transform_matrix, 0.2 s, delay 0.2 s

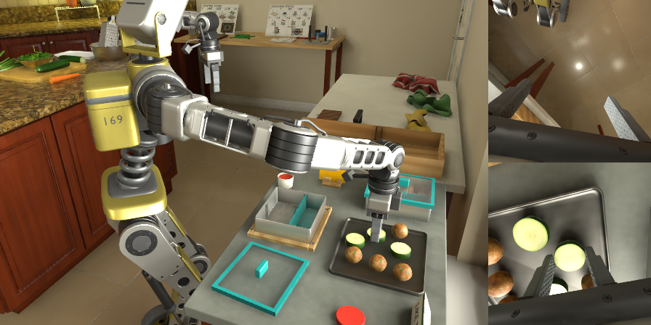R 502 -390 26, 0 0 -100, 67 74 0, 45. L 274 296 250, 0 0 -100, 0 100 0, 110. Base. Camera -46 -1061 637, 27 85 -45, 95 -32 -4
right matrix: -0.742 0.671 0.002 0.502 0.671 0.742 -0.005 -0.390 -0.005 -0.002 -1.000 0.026; gripper: 0.045
left matrix: -1.000 0.000 0.000 0.274 0.000 1.000 0.000 0.296 0.000 0.000 -1.000 0.250; gripper: 0.110
base: 0.000 0.000 0.000

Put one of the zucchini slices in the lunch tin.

right matrix: -0.741 0.671 0.004 0.502 0.671 0.741 -0.004 -0.390 -0.005 0.000 -1.000 0.035; gripper: 0.042
